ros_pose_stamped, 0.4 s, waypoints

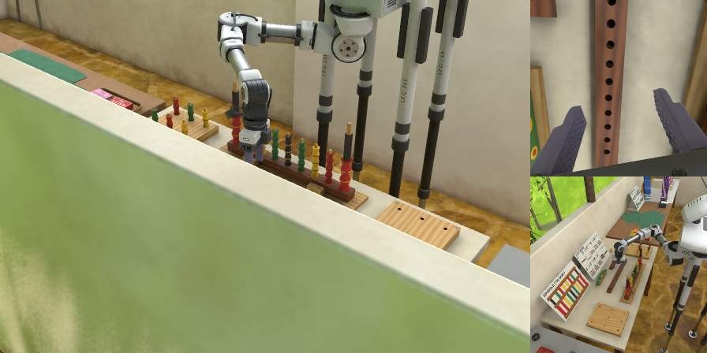R 688 -12 120, 4 0 -100, -96 -28 -3, 64. Base. Camera 1873 991 1139, -64 -52 -57, -63 78 0
pose: {position: {x: 0.6880, y: -0.0115, z: 0.1204}, orientation: {x: -0.801, y: 0.599, z: -0.015, w: 0.010}}
gripper: {position: 0.0638}
base: {forward: 0.0000, left: 0.0000, turn_left: 0.000}

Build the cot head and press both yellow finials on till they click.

pose: {position: {x: 0.7044, y: -0.0295, z: 0.0806}, orientation: {x: -0.709, y: 0.705, z: -0.001, w: 0.000}}
